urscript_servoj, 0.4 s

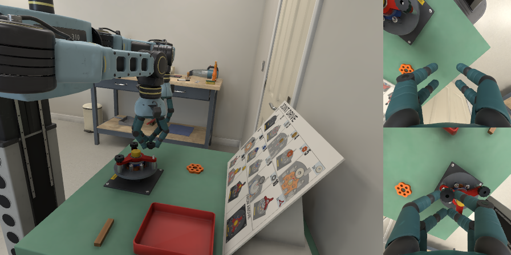R joints 87 25 -92 107 -94 87 46, 406 -28 132, 0 0 -100, -81 -59 0, 20, tips 19 -18 131, 19 19 131, -19 7 127, -19 -7 127. L joints 86 54 -89 129 -93 90 -150, 365 159 146, 0 0 -100, -72 70 0, 33, tips 19 24 131, 19 -24 131, -19 -24 131, -19 24 131. Torso joints 735. Base. Camera 647 -584 403, -20 92 -34, 97 24 9
servoj([1.5189, 0.4383, -1.6080, 1.8595, -1.6376, 1.5234, 0.7954]) # right
rq_move(209) # right
set_thumb([0.019, -0.018, 0.131]) # right
set_index([0.019, 0.019, 0.131]) # right
set_middle([-0.019, 0.007, 0.127]) # right
set_ring([-0.019, -0.007, 0.127]) # right
servoj([1.5002, 0.9488, -1.5503, 2.2445, -1.6254, 1.5695, -2.6175]) # left
rq_move(180) # left
set_thumb([0.019, 0.024, 0.131]) # left
set_index([0.019, -0.024, 0.131]) # left
set_middle([-0.019, -0.024, 0.131]) # left
set_ring([-0.019, 0.024, 0.131]) # left
set_torso([0.735])
set_base([0.000, 0.000, 0.0000])

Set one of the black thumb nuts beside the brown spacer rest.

servoj([1.5321, 0.8291, -1.6712, 2.2021, -1.6703, 1.4810, 0.7509]) # right
rq_move(243) # right
set_thumb([0.019, -0.008, 0.128]) # right
set_index([0.019, 0.005, 0.126]) # right
set_middle([-0.019, 0.005, 0.126]) # right
set_ring([-0.019, -0.005, 0.126]) # right
servoj([1.4938, 0.5345, -1.5962, 2.0801, -1.6561, 1.5511, -2.6589]) # left
set_thumb([0.019, 0.025, 0.131]) # left
set_index([0.019, -0.025, 0.131]) # left
set_middle([-0.019, -0.025, 0.131]) # left
set_ring([-0.019, 0.025, 0.131]) # left
